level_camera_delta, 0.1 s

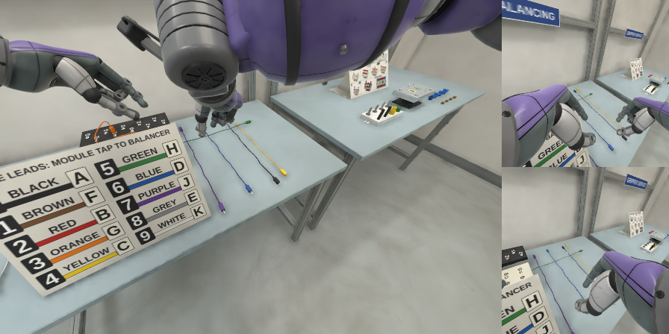R -92 208 326, -39 91 15, 43 4 90, 14, tips 15 26 125, 15 68 126, 6 44 74, -10 40 66. L -208 147 294, 64 77 7, 11 0 -99, 16, tips 15 -25 124, 15 -69 126, 6 -44 74, -10 -40 66. Base. Head 0 46. Camera 510, 0 72 70, 100 0 0

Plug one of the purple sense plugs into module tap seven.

R511551483498508494500t500500500i500500500m500500500r500501500 L493499505500489500500t500500500i500500500m500500500r500499499 B500500500
